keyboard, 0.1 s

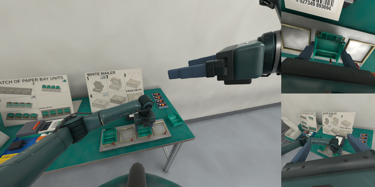R 116 90 236, -67 42 62, 69 5 72, 110. L 20 506 334, -1 100 1, 98 1 21, 75. Base. Camera 546, 0 59 81, 100 0 0

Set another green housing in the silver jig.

L> z15
